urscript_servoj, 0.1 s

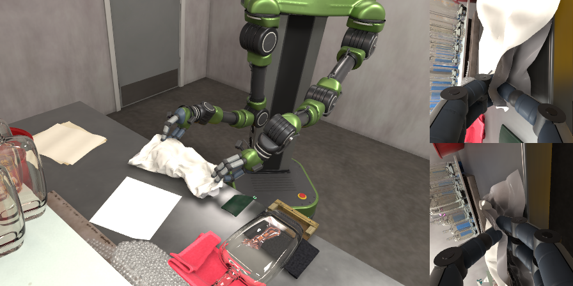R joints 56 -15 129 71 -13 120, 408 -598 797, 73 -59 -35, -20 30 -93, 0, tips 0 -5 145, 12 3 147, -12 2 147. L joints -43 60 40 19 -76 -25, 626 -433 798, 28 -89 -35, -24 28 -93, 0, tips 0 4 146, 12 -4 147, -12 -5 147. Torso joints 335. Camera 1350 -570 1403, -83 13 -55, 11 99 7
servoj([0.9777, -0.2579, 2.2499, 1.2350, -0.2220, 2.0951]) # right
rq_move(255) # right
set_thumb([0.000, -0.005, 0.145]) # right
set_index([0.012, 0.003, 0.147]) # right
set_middle([-0.012, 0.002, 0.147]) # right
servoj([-0.7589, 1.0459, 0.6946, 0.3402, -1.3286, -0.4305]) # left
rq_move(255) # left
set_thumb([0.000, 0.004, 0.146]) # left
set_index([0.012, -0.004, 0.147]) # left
set_middle([-0.012, -0.005, 0.147]) # left
set_torso([0.335])

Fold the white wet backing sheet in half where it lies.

servoj([0.9813, -0.2675, 2.2453, 1.1628, -0.2163, 2.1866]) # right
rq_move(254) # right
set_thumb([0.000, 0.011, 0.136]) # right
set_index([0.012, -0.013, 0.139]) # right
set_middle([-0.012, -0.013, 0.140]) # right
servoj([-0.7636, 1.0577, 0.6763, 0.3168, -1.3370, -0.4314]) # left
set_thumb([0.000, -0.014, 0.136]) # left
set_index([0.012, 0.012, 0.139]) # left
set_middle([-0.012, 0.009, 0.140]) # left
